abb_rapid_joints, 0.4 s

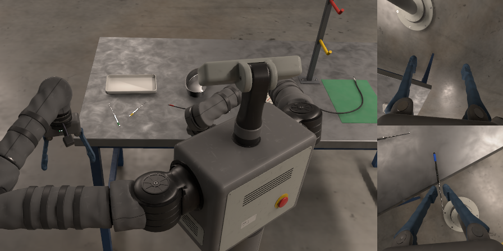R joints 77 39 -98 133 112 -141 22, 403 -212 6, 27 -39 -88, -81 -59 0, 16. L joints 87 63 -70 120 146 -133 86, 430 300 177, 0 0 -100, 35 94 0, 124. Camera -491 585 1090, 60 -48 -64, -60 -80 4
T_ROB_R: MoveAbsJ [76.9,39.1,-98.0,132.8,111.6,-141.1,22.2], vmax, fine, tool0;
T_ROB_R: g_MoveTo 15.7;
T_ROB_L: MoveAbsJ [86.7,63.0,-70.3,120.1,146.3,-133.0,86.3], vmax, fine, tool0;
T_ROB_L: g_MoveTo 124.0;

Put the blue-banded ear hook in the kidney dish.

T_ROB_R: g_MoveTo 0.0;
